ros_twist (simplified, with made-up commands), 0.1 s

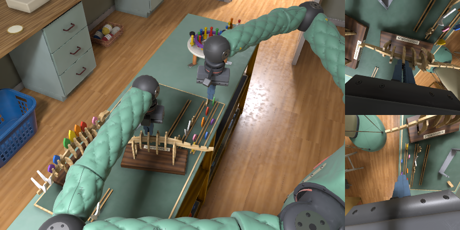R 597 -14 275, 0 0 -100, 77 63 0, 0. L 671 228 197, -1 1 -100, -77 -63 0, 6. Camera 77 653 1069, 50 -46 -73, -67 -74 0

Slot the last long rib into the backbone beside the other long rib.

right_twist: {linear: {x: 0.000, y: 0.000, z: 0.000}, angular: {x: 0.00, y: 0.00, z: 0.00}}
right_gripper: {position: 0.000}
left_twist: {linear: {x: -0.002, y: 0.002, z: -0.031}, angular: {x: 0.00, y: 0.00, z: 0.00}}
left_gripper: {position: 0.000}
